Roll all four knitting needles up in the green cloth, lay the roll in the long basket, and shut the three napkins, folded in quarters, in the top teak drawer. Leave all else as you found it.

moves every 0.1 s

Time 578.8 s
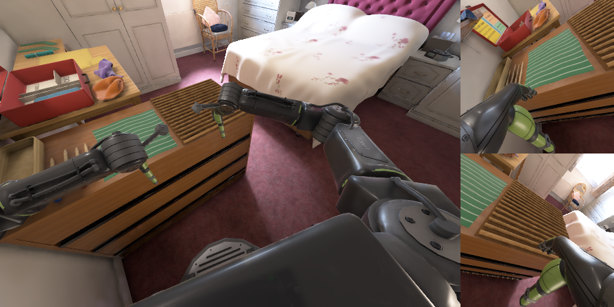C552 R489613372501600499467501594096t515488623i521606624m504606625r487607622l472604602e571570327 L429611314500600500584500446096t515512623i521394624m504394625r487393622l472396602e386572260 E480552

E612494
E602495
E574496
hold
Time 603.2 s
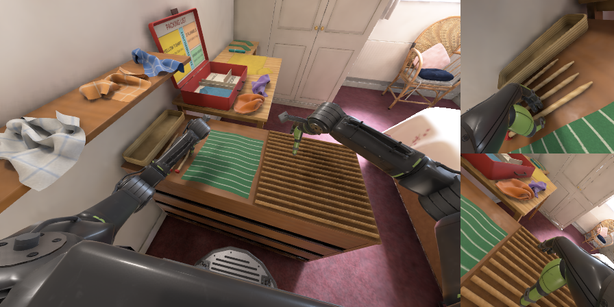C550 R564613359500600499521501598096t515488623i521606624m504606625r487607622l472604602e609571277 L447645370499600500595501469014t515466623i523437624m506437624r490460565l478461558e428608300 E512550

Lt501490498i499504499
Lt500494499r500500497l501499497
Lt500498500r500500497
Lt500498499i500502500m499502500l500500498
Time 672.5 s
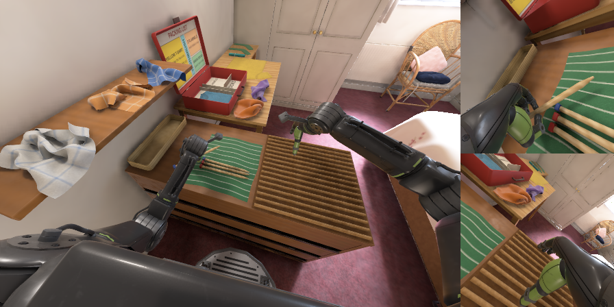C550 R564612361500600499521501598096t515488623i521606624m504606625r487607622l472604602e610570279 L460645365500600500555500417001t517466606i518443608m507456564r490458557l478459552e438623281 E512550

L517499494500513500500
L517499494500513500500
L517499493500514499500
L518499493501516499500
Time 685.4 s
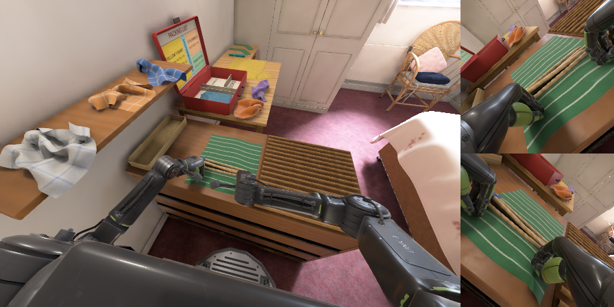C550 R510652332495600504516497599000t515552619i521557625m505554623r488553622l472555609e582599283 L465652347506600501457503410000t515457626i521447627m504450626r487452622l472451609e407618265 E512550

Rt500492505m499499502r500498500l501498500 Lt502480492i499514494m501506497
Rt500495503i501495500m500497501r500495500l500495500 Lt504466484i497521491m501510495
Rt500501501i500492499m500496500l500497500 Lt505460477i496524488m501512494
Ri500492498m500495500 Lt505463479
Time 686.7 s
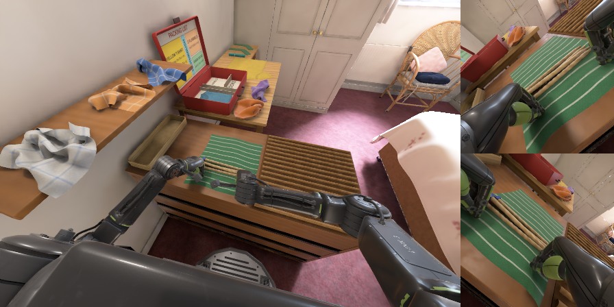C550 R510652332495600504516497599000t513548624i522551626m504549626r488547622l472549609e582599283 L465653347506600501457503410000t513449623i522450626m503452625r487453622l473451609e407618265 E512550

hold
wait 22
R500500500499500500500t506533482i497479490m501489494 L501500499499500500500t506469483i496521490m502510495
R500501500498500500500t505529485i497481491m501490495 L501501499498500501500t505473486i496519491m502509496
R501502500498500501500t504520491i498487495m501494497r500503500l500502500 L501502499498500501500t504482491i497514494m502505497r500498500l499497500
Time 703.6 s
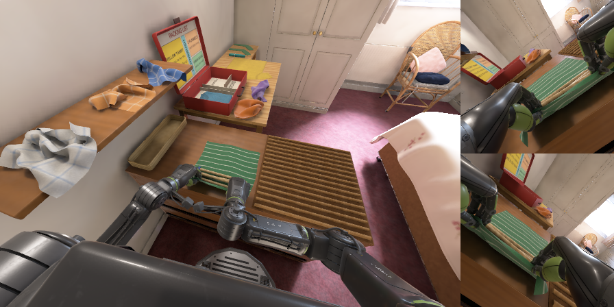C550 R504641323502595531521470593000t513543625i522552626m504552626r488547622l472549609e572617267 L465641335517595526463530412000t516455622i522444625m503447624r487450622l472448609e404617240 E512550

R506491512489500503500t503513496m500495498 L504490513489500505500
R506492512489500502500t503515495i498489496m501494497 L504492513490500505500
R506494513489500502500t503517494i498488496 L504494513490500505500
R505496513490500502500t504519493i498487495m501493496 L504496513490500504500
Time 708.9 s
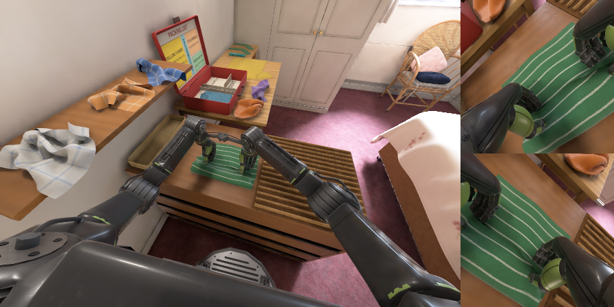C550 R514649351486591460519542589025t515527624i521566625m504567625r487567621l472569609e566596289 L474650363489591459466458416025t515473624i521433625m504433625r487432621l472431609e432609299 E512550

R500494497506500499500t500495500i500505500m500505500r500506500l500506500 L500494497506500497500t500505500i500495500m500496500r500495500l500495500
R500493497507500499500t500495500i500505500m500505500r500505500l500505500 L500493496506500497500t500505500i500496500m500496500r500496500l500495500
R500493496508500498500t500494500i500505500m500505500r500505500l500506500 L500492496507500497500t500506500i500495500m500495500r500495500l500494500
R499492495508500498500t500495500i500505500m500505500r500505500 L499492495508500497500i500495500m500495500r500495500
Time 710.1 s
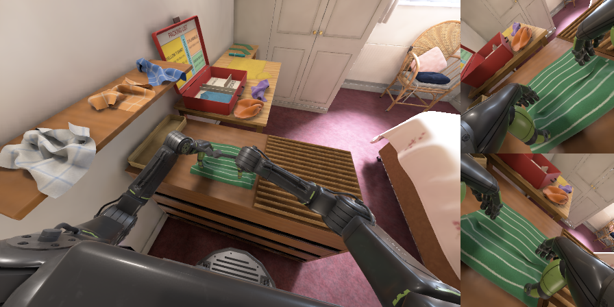C550 R512640347494600499522503598068t515505624i521589625m504588625r487589621l472590609e575601284 L472640359504600496462497408068t515495624i521412625m504412626r487411622l473410609e417616283 E512550

R500497497 L500497497m500496500
hold
hold
hold
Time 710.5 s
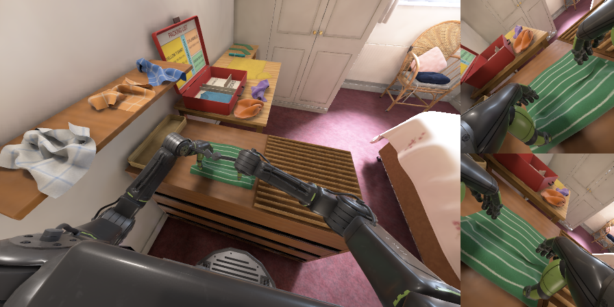C550 R511639347495600501522500598075t515502624i521591625m504592625r487592621l473590609e575601284 L472640359505600498462500408075t515498624i521409625m504408626r487408622l473410609e416616281 E512550

hold
hold
L501498498
R501498498
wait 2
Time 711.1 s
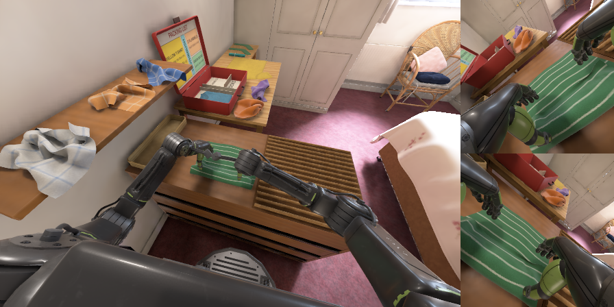C550 R512639346495600501522500598075t515502624i521591625m504592625r487592621l473590609e576601284 L472640359505600498462500408075t515498624i521409625m504408626r487408622l473410609e416616281 E512550

hold
R499503496501501500500i500501500m500501500r500501500l499504499 L500503496501499499500t500501500i500499500m500499500r500499500l499496499
R498507492503501501500t500499500i500502500m500502500r500502500l499505498 L499507492502499497500i500498500r500498500l499495498
R497511489503501502500 L499510489502499496500t500501500m500499500
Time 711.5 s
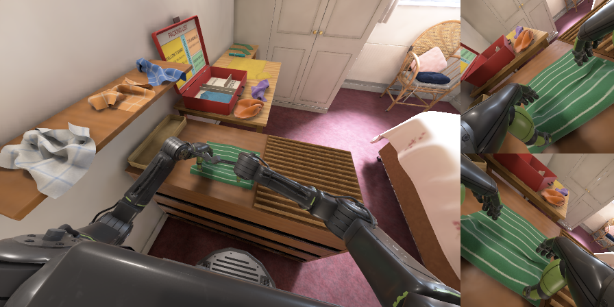C550 R511641345494600503523498597076t515501624i521592625m504593625r487593621l472593608e576603282 L472641357507600499463501407076t515499624i521408625m504407626r487407622l472407608e415617278 E512550

R497512490503502502500t500498500i500502500m500502500r500502500 L500511488502498496500t500502500i500498500m500498500r500498500
R497511491503502502500 L500511490
R498510493503501502500 L500511493501499498500
R500510496 L500510496
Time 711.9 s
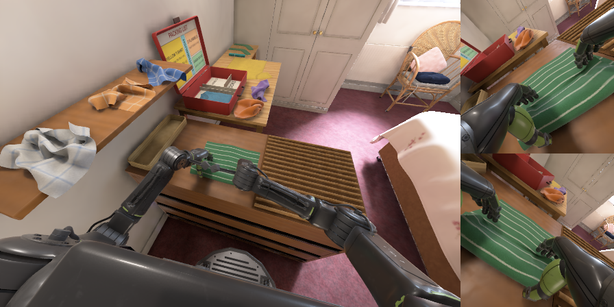C550 R510647341491599508525495597080t514499624i521594625m504594625r487595621l472595607e576607278 L472647353512599501465505407080t515501624i521406625m504406626r487406622l472405607e414619272 E512550

R500509498 L500509497
R500508499 L501507499
R500506499 L501506499
R501504499 L500504499
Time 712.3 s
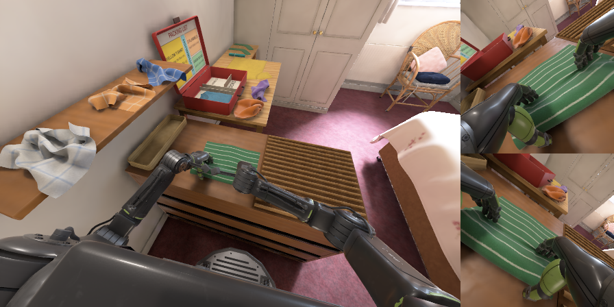C550 R509650341491599508525495597080t514499624i521594625m504594625r487595621l472595607e576608277 L472651353512599501465505407080t515501624i521406625m504406626r487406622l472405607e414620270 E512550

R501503499t501501500i500498500r500497500l500498501 L500503498t500499500r500503500l500503501
Rt501506501i500496501m500498500 Lt501495501i500503501m500501500r500506500l500504502
Rt500505500i500496500m500495500r500496500l500497501 Lt500496500i500505500m500504500r500504500
Rt500503500m500499500 L501498500t500496500i500504500m500505500
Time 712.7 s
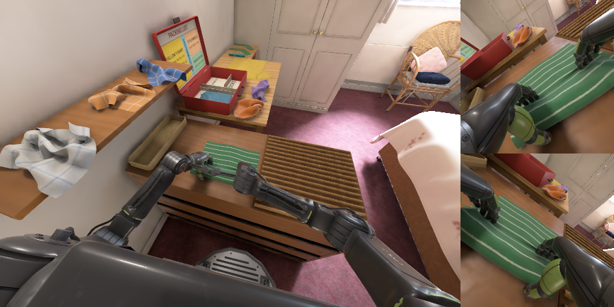C550 R510651341491599508525495597072t515504625i521590625m504591625r487591621l472592608e576608277 L472651353512599501465505407073t515497625i521410626m504408626r487410622l472408608e414620269 E512550

Rt500506500i500496500m500499500r500496500l500496501 Li500503500m500505500r500502500l501503501
Rt500501500i500499500m500499500 L501499500501500500500t500497500i500503500m500504500
R501499500501500500500t500505500i500497500m500497500r500495500l500496501 L501499500i500501500m500501500r500505500l500504500
Rt500502500i500496500m500495500 Lt500497500i500502500m500504500
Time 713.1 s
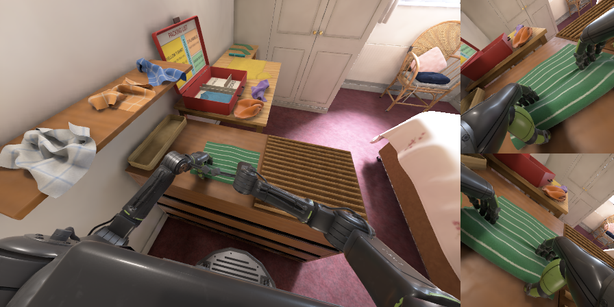C550 R510651342491599508525494597067t515507625i521588625m504590625r487587621l472589609e576608277 L472651353512599502465506407067t515494625i521413626m504412626r487413622l473412609e414620269 E512550

R501499500t500503500i500495500m500495500r500495500l500496500 L501498501t500497500i500504500m500505500r500505500l500503500
R501499501501500500500t500503500i500496500m500495500 L501499501501500500500t500497500m500505500l500502500
Rt500503500i500495500m500495500r500496500l500496500 L501499500t500496500i500504500m500505500r500504500l500504500
R501499500t500504500m500495500 L501499500501500499500i500504500
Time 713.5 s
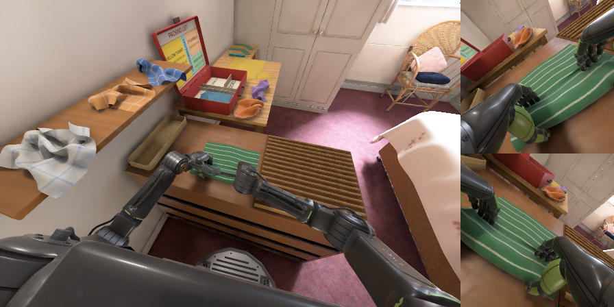C550 R510651342491599509525493597056t515511625i521581625m504583625r487581621l472583609e576608277 L472651354512599503465507407057t515490625i521417626m504419626r487419622l473417609e415620270 E512550

R501499500501500500500t500504500i500495500m500495500r500495500l500496500 Lt500496500i500505500m500505500r500505500l500504500
Rt500504500m500495500 L500499500t500496500i500505500
R501499500t500504500i500495500m500495500r500495500l500495500 Lt500496500i500505500m500505500r500505500l500504500
R501499501501500499500t500504500i500497500m500496500 L501498501501500500500t500496500i500504500l500503500
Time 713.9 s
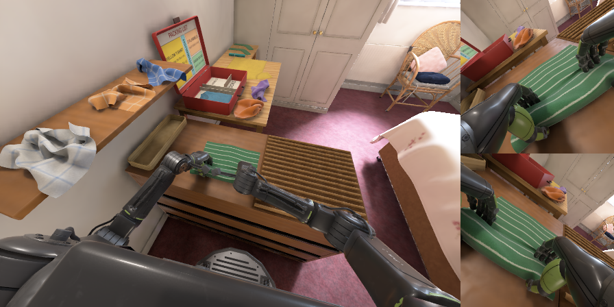C550 R510651343491599510525492597047t515515625i521576625m504577625r487577621l472579609e576608276 L472652354513599503465507407048t515486625i521423626m504423626r487423622l472421609e415620270 E512550

Rt500504500i500496500m500495500r500496500l501495500 Lt500496500i500505500m500505500r500504500l500505500
Rt500505500i500497500 Lt500495500
Ri500495500m500495500r500495500l500496500 Lt500494500i500506500m500505500r500505500l500505500
Rt500506500 Lt500495499i500504499m500502499r500506500l500505500
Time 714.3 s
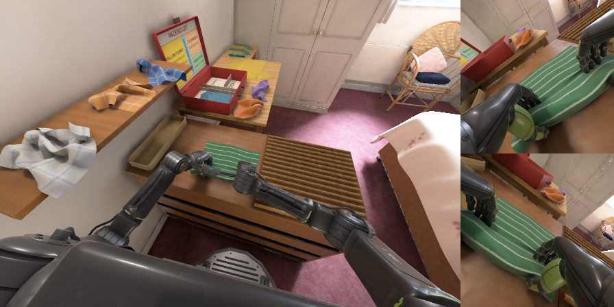C550 R510651343492599511525491596039t515518625i521571625m504573626r487571621l472573609e576608277 L472651355513599504465509407044t515486625i521427626m504427626r487428622l472427609e415620270 E512550

R501500499t500506500 L500500500t501489499i500506499m500504499r500506500l500505500
Rt500504499m500498500r500495500l500495500 Lt501487498i500506499m500504499r500505500l500504500
Rt500508498i500496499m500496499r500495500l500494500 Lt500491499i500504499m500503499
Rt500508498i500496499 Lt500492499i500503499m500504499r500504499l500502500
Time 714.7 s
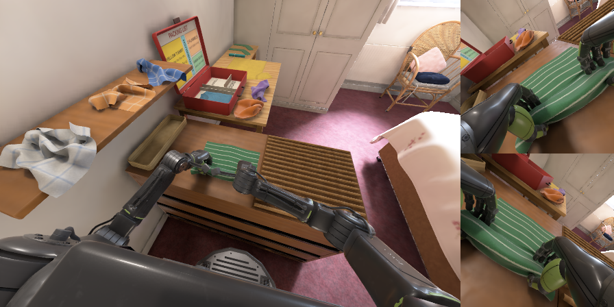C550 R510650344492599511525491596033t516523624i521569625m504572626r487566621l472568609e576608277 L472650356513599505465509407036t516481624i521432625m504429625r488432622l472432609e415620270 E512550

Rr500498500 Ll500502500
Lr500502499
hold
Ri500499500
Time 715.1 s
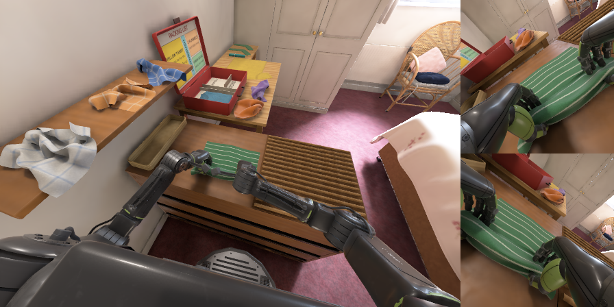C550 R510650344492599511525491596028t516526623i521566624m504572626r487564621l472566609e576608277 L472650356513599504465509407034t516480624i521433624m504430625r488433622l472434609e415620271 E512550

Rm500495499 Li500502500r500501500
Lt500493499
Rl500499500
R501504499t500502500i500499500r500499500 Lm500504499l500501500
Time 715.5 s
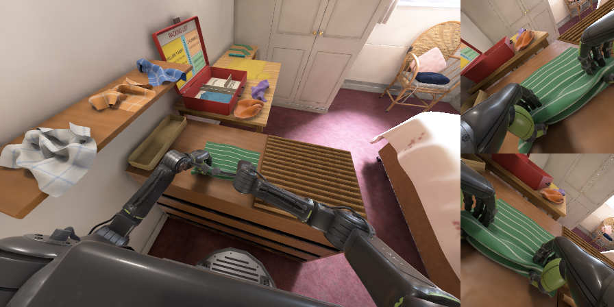C550 R510650344492599511525491596023t516529623i521565624m504568624r487564621l472566609e576608277 L472650356513599505465509407032t516479624i521434625m504429625r487432622l472434609e415620271 E512550

Rt500503500i500498500m500497500 Lm500504500
Rt500501500i500499500r500499500l500499500
Rt499499501r500498500l500498500
Ri500501501r500499500l500499500 L500504498500500501500l500499500
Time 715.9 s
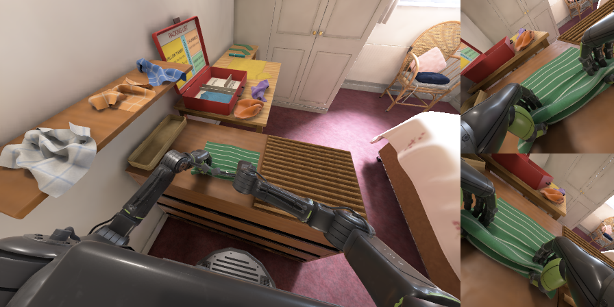C550 R510650344492599511525491596021t516530623i521564624m504567625r487563621l472565609e576608277 L472650356513599505465509407032t516479624i521434625m503429626r487432622l472435609e415620271 E512550

R501500499t499496501i500504501m500501501r500504500l500504500 L500503498t499497500i500498500m501502499r500499500l500496500
R501498499500499499500t500492501i500509501m500506501r500509500l500511500 L499501499500501502500t499501501i500493501m501498500r500494500l500490500
R502497499499499498500t500491500i500510500m500507500r500511500l500511500 L498500499500501502500t499502501i500492501m500497500l501490500
R502495499499499497500t500491500i500509500m500509500r500510500l501510500 L498497499500501502500t499505500i500491500m500495499r500491500l501491500
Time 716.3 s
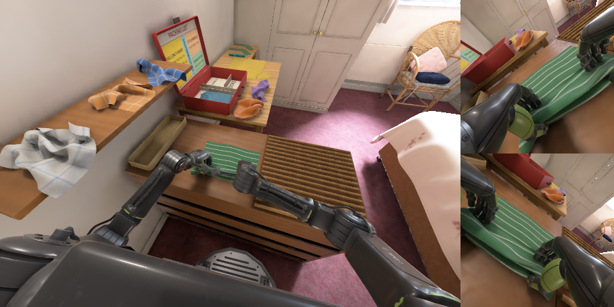C550 R510650343494599511524491597035t515522624i521572625m504572625r487571622l472574609e576608277 L472650355511599505464509407037t516480625i521428625m504427626r487427622l472426609e414620270 E512550

R501493499500499498500i500505500 L499495499501501502500t499505500i500493500m500495499r500495500l500495500
R501493499500498498500t500495500i500505500m500505500r500506500l500505500e502494505 L500493500501501502500t499505500i500494500m500495500r500495500l500495500
R502493499l500503500 L500492499t500503500i500498500
R502491500 L500490501500501501500m500499500
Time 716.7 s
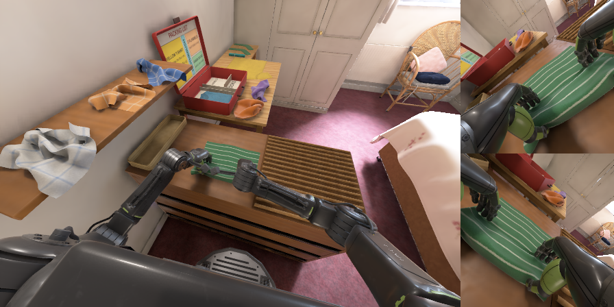C550 R511647343497599510522491597049t515515624i521579625m504579625r487579622l472581609e576606279 L471648355509599506462509408050t515485624i521420625m504421625r487421622l473419609e414619271 E512550

R502488502 L501487503
R503485507499500500500 L503485507
R504483511 L505484510
R505484514 L506484513499500500500
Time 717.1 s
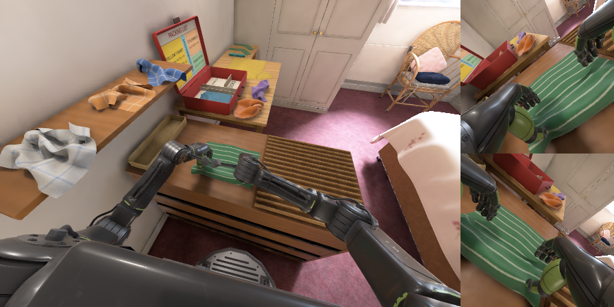C550 R512641347497600509522492597050t515515624i521579625m504580625r487580622l472582609e576603281 L472641359508600505461508408050t515486624i521421625m504421625r487420622l473418609e415618276 E512550

R505488515 L506487515499500501500
R506492516499500501500 L506492517
R507496518 L506497518499500500500
R508500520499500500500 L507499520499500500500
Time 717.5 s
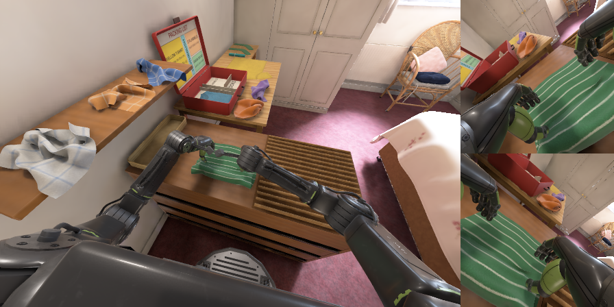C550 R514639353496600508522493597050t515515624i521579625m504580625r487580622l473582609e576600284 L474639366507600504461506408050t515486624i521421625m504421625r487420622l473418609e419616284 E512550

R508501522499500500500e497491509 L508501522499500501500
R508503524499500501500e496490509 L509502523
R508503524499500501500 L508503523499499500500
R508504522 L508504522
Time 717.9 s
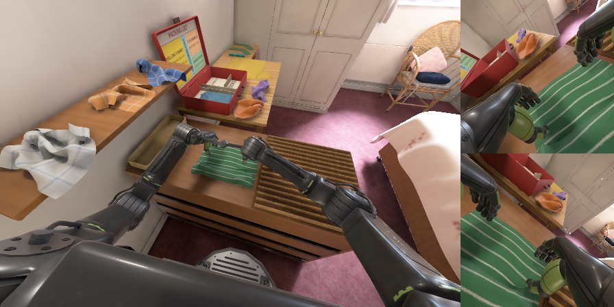C550 R518641365495600505521496598050t515515624i521580625m504580625r487580622l473582609e574597287 L478641377507600501462504408050t515486624i521421625m504421625r487420622l473418609e425613292 E512550

R508504519 L507505519500500501500
R506505516500500500500 L506505516
R505507513 L505506514
R505509511 L504509511
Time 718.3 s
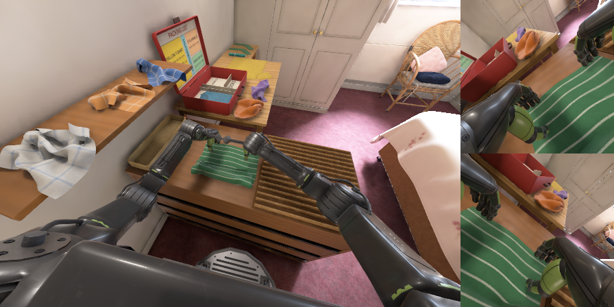C550 R520644372496600504521497598050t515515624i521580625m504580625r487580622l473582609e571595289 L480645385506600501461503408050t515486624i521421625m504421625r487420622l473418609e430611297 E512550

R504511510 L503511510
R503510508 L503511508
R503509506 L503508506
R503506504 L502505503
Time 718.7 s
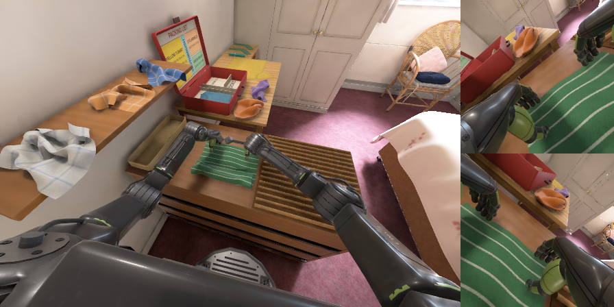C550 R521649376495600504521497598050t515515624i521580625m504580625r487580622l473582609e568595290 L481649388506600501461503408050t515486624i521421625m504421625r487420622l473418609e433610299 E512550

L501502501
hold
hold
hold
R500501499 L501501499
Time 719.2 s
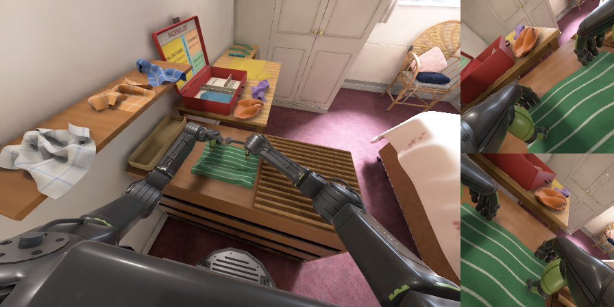C550 R521649376495600505521496598050t515515624i521580625m504580625r487580622l473582609e568595290 L481650389506600501462504408050t515486624i521421625m504421625r487420622l473418609e434610299 E512550

R500504499 L501503499
R501506500 L501505499
R501506500 L501506500
R501505500 L501506500
